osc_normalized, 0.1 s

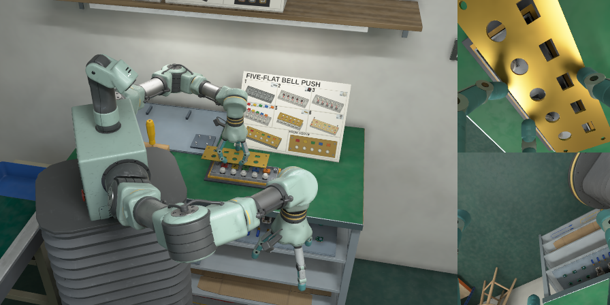R 383 -438 276, 0 0 -100, 0 100 0, 142, tips 0 -82 147, 71 41 147, -71 41 147. L 464 240 80, -1 -3 -100, 49 87 -3, 74, tips 0 60 146, 29 -24 146, -28 -24 145. Base. Camera -16 -1226 1254, 24 76 -60, 95 -30 0

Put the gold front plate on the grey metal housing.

[0.000, -0.003, -0.002, 0.000, 0.000, 0.000, -1.00, 0.000, 0.000, 0.000, 0.000, 0.000, 0.000, 0.000, 0.000, 0.000, 0.025, -0.045, -0.039, 0.004, -0.002, 0.001, 0.16, 0.000, 0.000, 0.000, 0.000, 0.000, 0.000, 0.000, 0.000, 0.000, 0.000, 0.000, 0.000]
